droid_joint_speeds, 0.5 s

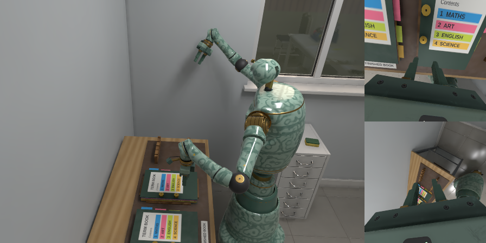R joints 104 41 -46 59 141 -135 -72, 593 -313 501, 31 48 -82, -45 -69 -57, 34. L joints -7 66 16 118 114 -127 -100, 341 459 152, 1 0 -100, 26 -96 1, 35. Torso joints 335. Base. Camera -63 1501 1193, 33 -79 -52, -91 -40 3

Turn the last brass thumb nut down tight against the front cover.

[0.00, 0.00, 0.00, 0.00, 0.00, 0.00, 0.00, 0.69, -0.32, 0.07, 0.33, 0.29, 0.20, -0.07, 0.26, 0.68, 0.001, 0.000, 0.000, 0.000]
